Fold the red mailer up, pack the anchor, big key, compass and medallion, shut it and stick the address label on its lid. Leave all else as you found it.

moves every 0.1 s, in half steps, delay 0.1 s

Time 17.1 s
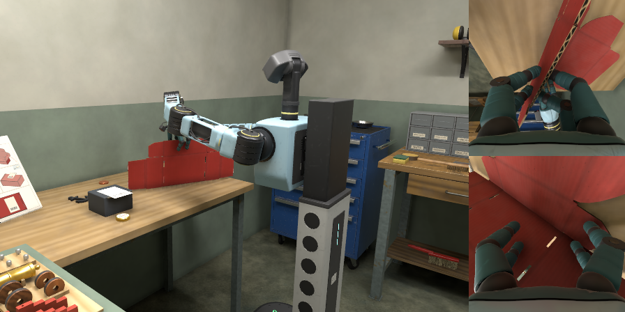C513 R460615669476573436558564551099t519452631i519567627m481549631r481452631e544569678 L437585641509598517420497560000t518498628i519485628m481472630r481485620e453545560

R600442610522500536500i500486504e630470554 L573500444494498495500t500483488i500527485m500533486r500488490
R603450611526500538500i500478506e633478542 L562510450490500490500
R598454607527500540500i500479505 L559518455488502486500t500484489i500529483m500531486
R585462595524500535500 L560532454486502483500
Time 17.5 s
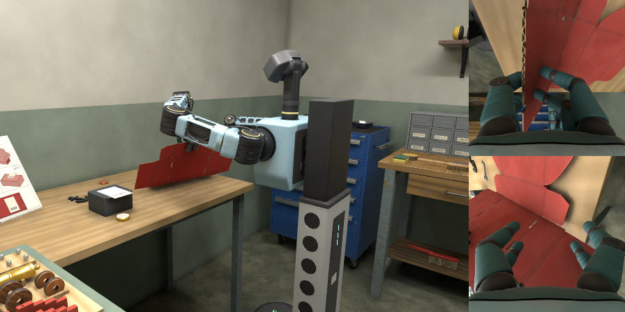C513 R475606686462575446546566559089t519452631i519557630m481548631r481452631e565565688 L448585633510598515420500560000t519496627i519483629m481474631r481486620e448543550

R568470574519500528500 L566550452484500477500
R546480549512500518500 L572572446481498472500
R525488526507500510500 L573592444478496469500e486546480
L565606450477496467500t500485490r500487489e489554491
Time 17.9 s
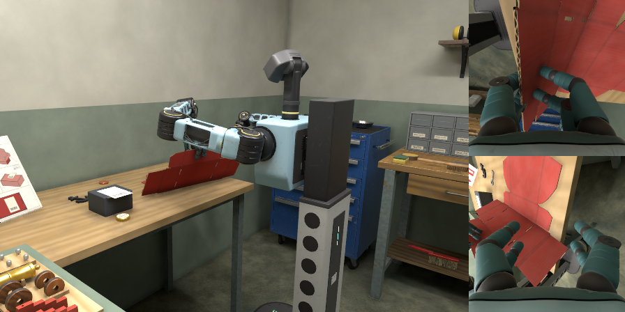C513 R486602699450573454535566566080t519452631i519549631m481548631r481452631e582564689 L461595624523597505421516559000t519496626i519482629m481474631r481486620e445549545

L553614461480498468500e492558496
L538614471481500469500t499487492i500531482
L530610480482504471500
L520598486483506468500
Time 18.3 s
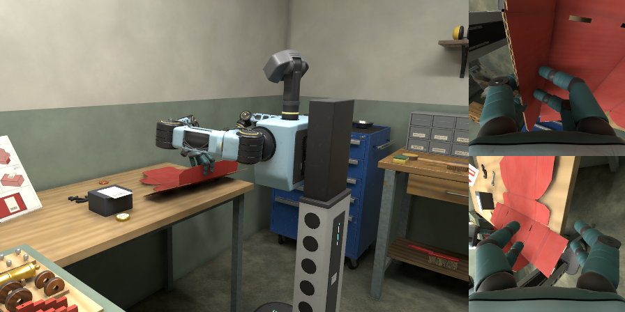C513 R486602699450573454535566566080t519452631i519549631m481548631r481452631e582564689 L468612619538592494424535555000t519495626i519482629m481475630r481487621e445557546

L510584493481506465500
L498562501477508460500i500532481r500485487
L492540506475508457500
L492520506
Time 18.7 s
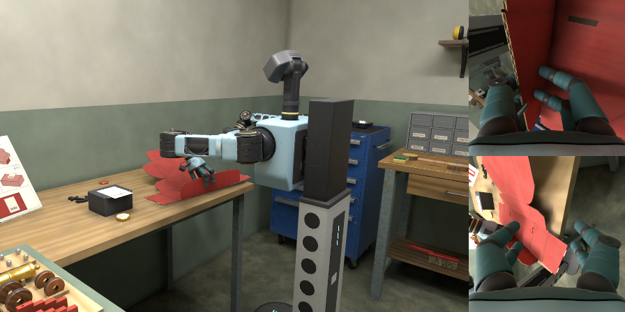C513 R486602699450573454535566566080t519452631i519549631m481548631r481452631e582564689 L469622618552584483433552553000t519495626i519482629m481476630r481487621e446565550

L498508501495502486500
L505500494511498512500t499489493r500484486
L513494486523494533500
L516490481532490546500
